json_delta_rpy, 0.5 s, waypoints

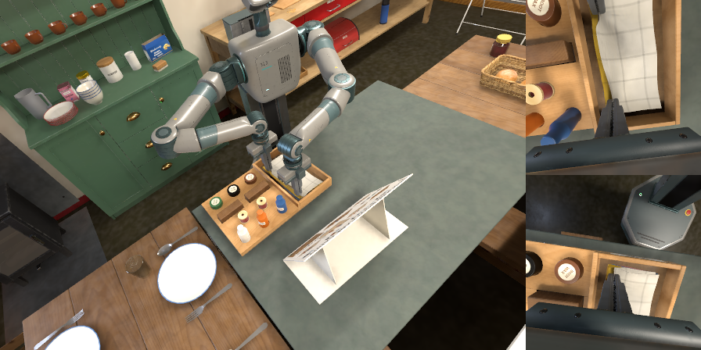R 416 -254 37, 0 0 -100, -17 99 0, 3. L 609 -220 37, 0 0 -100, -17 98 0, 3. Base. Camera 1253 -517 985, -64 17 -75, 46 87 -19

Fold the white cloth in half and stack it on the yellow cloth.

{"right": {"position": {"x": -0.4, "y": 0.3, "z": 0.4}, "grip": 0.14}, "left": {"position": {"x": -0.2, "y": 0.4, "z": 0.2}, "grip": 0.14}}
